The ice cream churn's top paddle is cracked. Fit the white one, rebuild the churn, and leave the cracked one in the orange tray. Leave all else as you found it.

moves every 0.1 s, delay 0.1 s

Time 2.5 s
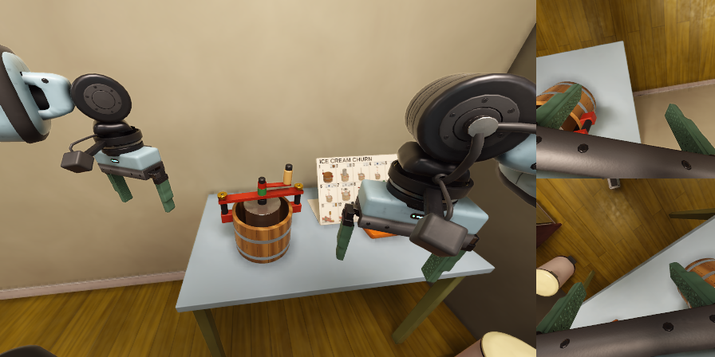C530 R544563292500600500404500528110e611520254 L434563329500600500404500529110e380504274 E517530

hold
B504500505
B515500517
B529501533
B542501548
B552502559
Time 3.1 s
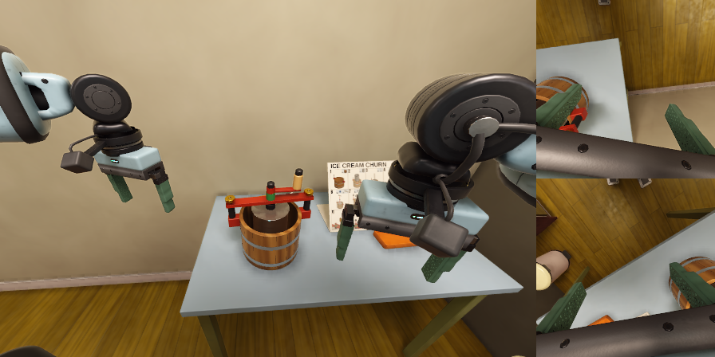C530 R544562292500600500404500528110e611520251 L434563329500600500404500529110e381504275 E517530

B558503565
B560503567
B557503564
B550503558
B540502547
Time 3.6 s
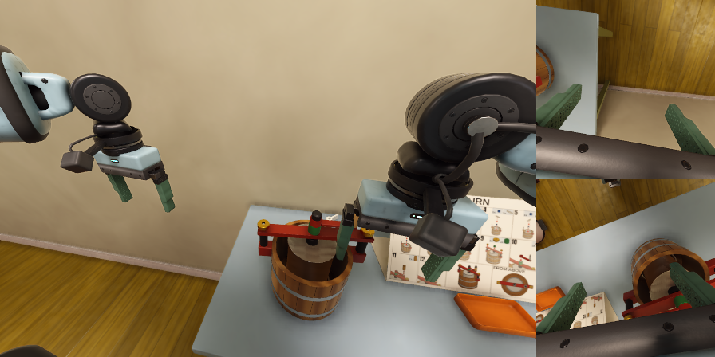C530 R544563292499600499404500528110e611520248 L434563329500600500404500529110e380504273 E517530

B527501532
B513500515
hold
hold
hold
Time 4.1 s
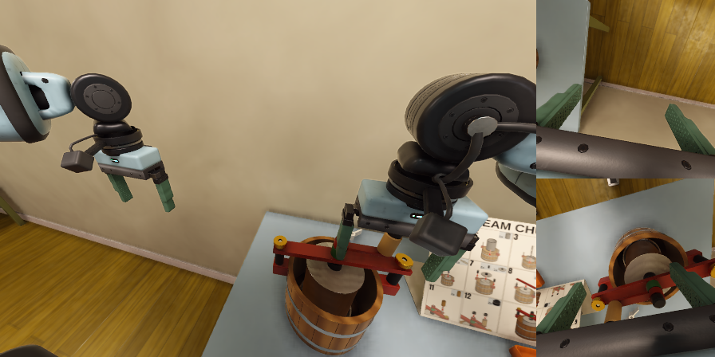C530 R544563292500600500404500528110e610520255 L434563329500600500404500529110e380504274 E517530

hold
hold
hold
hold
hold
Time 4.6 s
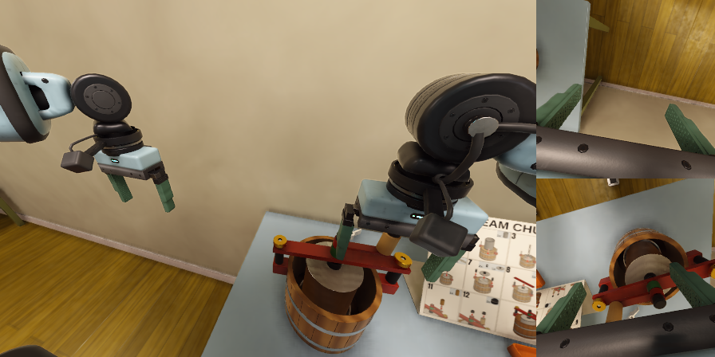C530 R544563292500600500404500528110e611520254 L434563329500600500404500529110e380504274 E517530

hold
E496502
E476510
E445523
E414537
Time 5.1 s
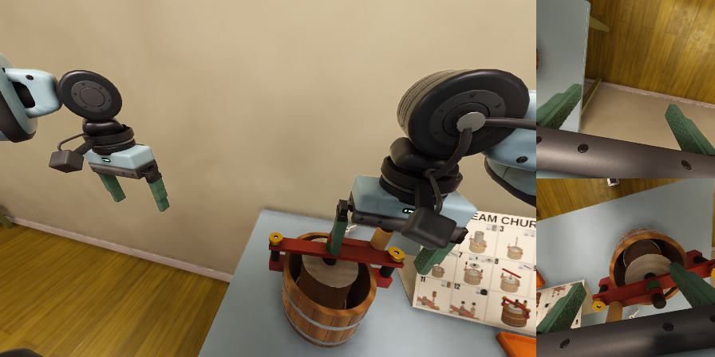C531 R540562294500600500403500523110e609520260 L429563325500600500403500524110e378504268 E514531

E395545
E396545
E417536
hold
hold
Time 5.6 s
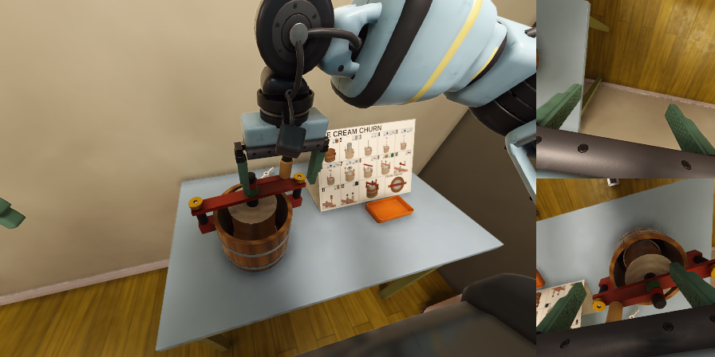C544 R503557307500600500404500474110e580515310 L391558281500600500403500475110e373499206 E485544

hold
hold
hold
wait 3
L498500498
L493501494500498500500
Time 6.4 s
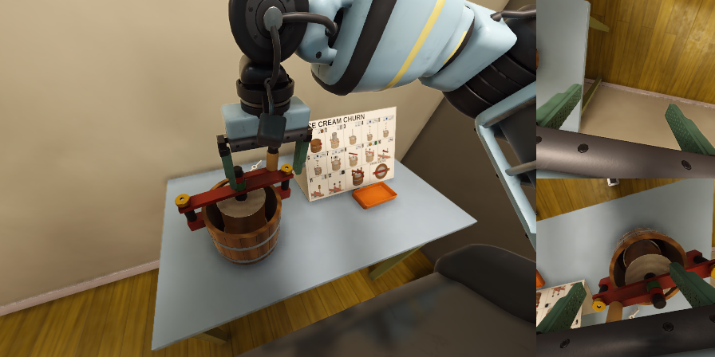C545 R500557307500600500405500469110e576515313 L388558276500600500404500471110e375499200 E482545

L488502488500497501500
L483504483500496501500
L480506479500495501500
L480509476499494501500e492518476
L480513474499494500500e492523475
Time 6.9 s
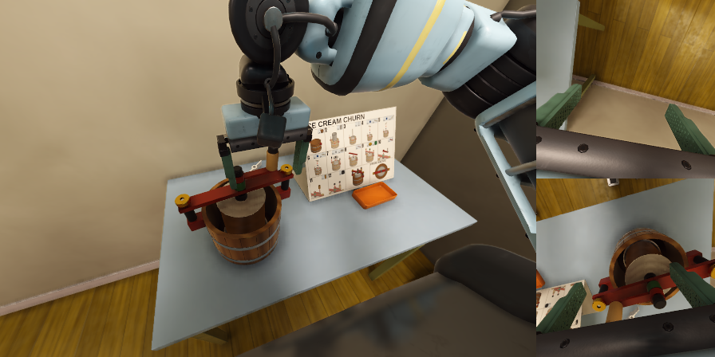C545 R500557307500600499405500469110e576515313 L380560268499600500407499464110e371504192 E482545

L482517474499495499500e491530475
L486521476499496499500e490537478
L491523479499497499500e491539483
L496526484499499499500
L501526490499501499500
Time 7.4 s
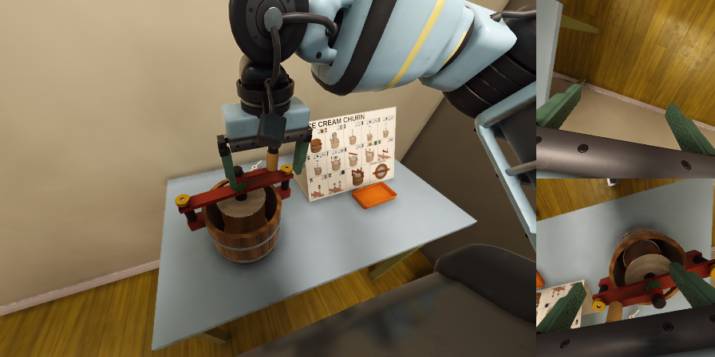C545 R500557307500600500405500469110e577515313 L373571255501600499410501457110e366522180 E482545

L506526495499502499500e494541501
L510524500499503499500e496539506
L513520505500504500500e497537512
L514517508500505500500e498533515
L515513510501505501500
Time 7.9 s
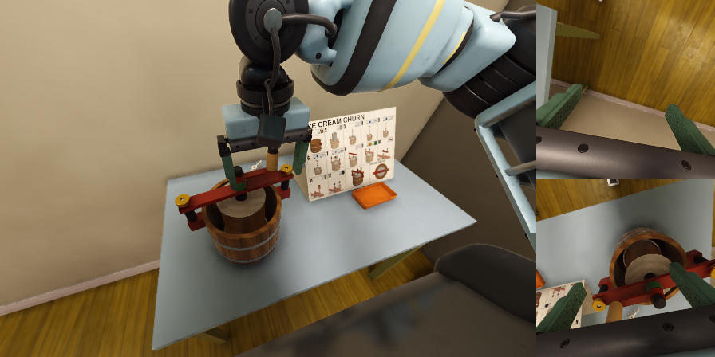C545 R500557307500600500405500469110e576515314 L378584255502600498408501462110e363545181 E482545

L514510510501505501500
L512506510501505501500
L510505508501504501500e501512514
L507503505e500505508
L503501503500501501500e500503505
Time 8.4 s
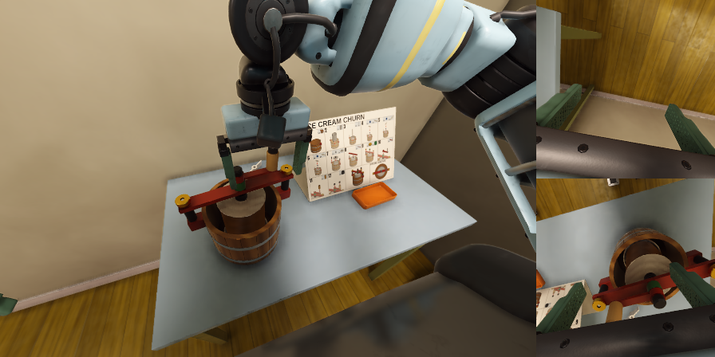C545 R500557307500600500405500469110e576515313 L384588260500600500405500470110e363557189 E482545

hold
L500500500
hold
hold
R495499505500500500460 L505497504500500499460e500503508
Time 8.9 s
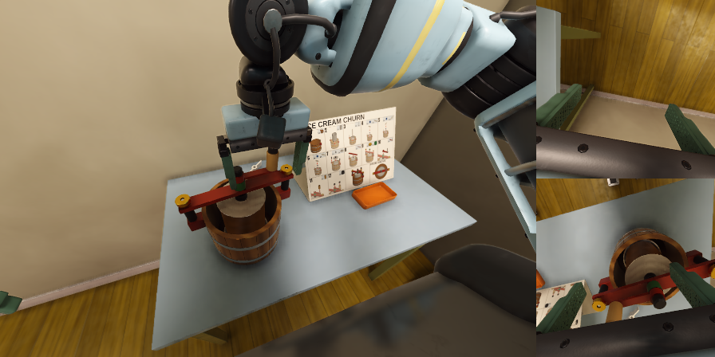C545 R500557307500600499405500469110e576515313 L385588260500600500404499470110e363558191 E482545

R488498511500500500460 L512494509500500499460e500504518
R478496520500500500460 L521489517500499500460e500506531
R471494528500500500460 L529485524501498500460e502503543
R472498527500500500461 L534483527500498500466e502494546
R477502523 L536482527e504486547
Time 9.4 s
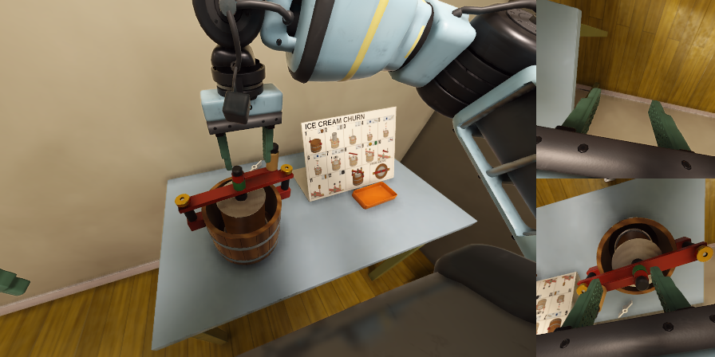C545 R489555317500600499405500469056e568514314 L396582268500600500405500469056e364560203 E482545

R484508515501500500500 L537481528500499500500e506483546
R492512508 L539480530501498500500e511482549
R497511503 L540479532501497499500e515480549
R499505501 L541479532e517473545
L541479531500498499500e519467541
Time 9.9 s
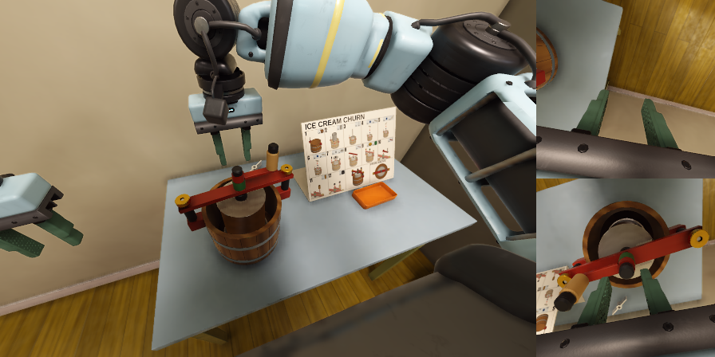C545 R483559322500600500405500469039e560517314 L417571285500600500406500465044e369551230 E482545

L541479531500498500500e522463538
L539480530501498500500e524459532
L537481529e525460527
Re501500500 L530485523501499499500e522466519
L519491515e515476510
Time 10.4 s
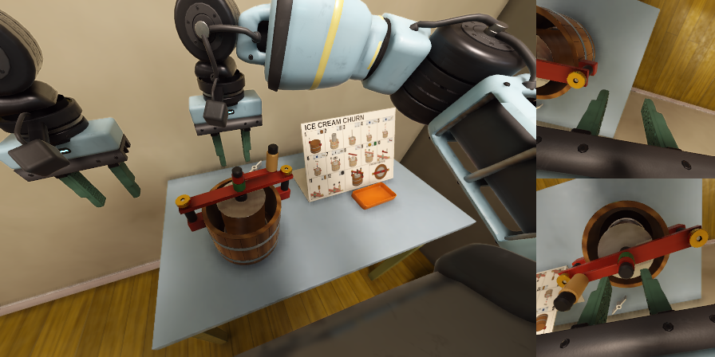C545 R483560323500600500405500469039e560517315 L438561301500600500407500462044e381530250 E482545

L509494508e508486504
Le503494501
L501500500
hold
hold
R500503501
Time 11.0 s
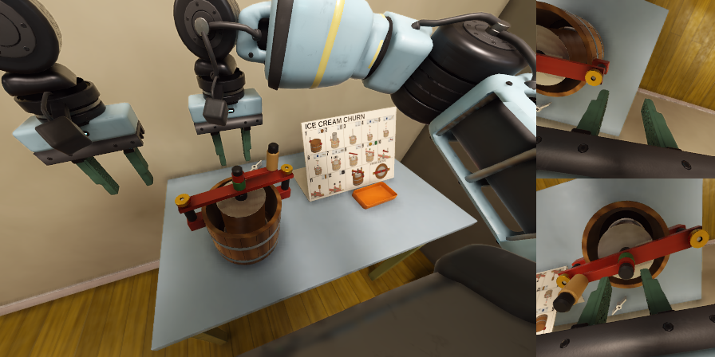C545 R483559322500600500405500469039e560517315 L442559304500600500407501462044e386522253 E482545

R500508501
R500514502
R500518502
R500516501
R499512500
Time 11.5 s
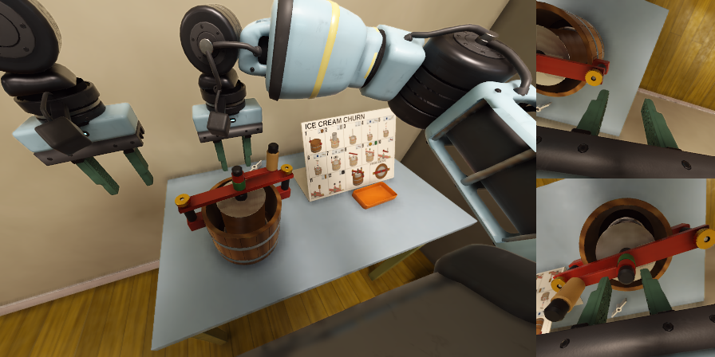C545 R483565323500600500405500469039e560520315 L442559304501600500407501462044e386522253 E482545

R500506500
R500502500
hold
hold
R500500499500500500461
hold
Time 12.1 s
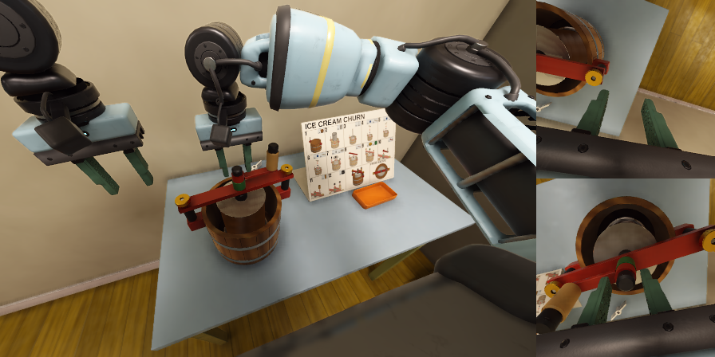C545 R483568323500600500405500469039e560521316 L442559304501600500407501462044e386522253 E482545

R500500500
hold
hold
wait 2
R500498500
R500496500
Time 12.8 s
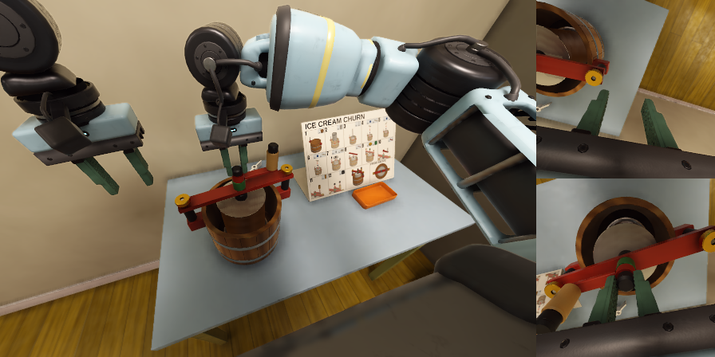C545 R483568323500600500405500469022e560521316 L442559304501600500407501462044e386522253 E482545

R500492500
R500489500
R500487500
R500487500
R500486500
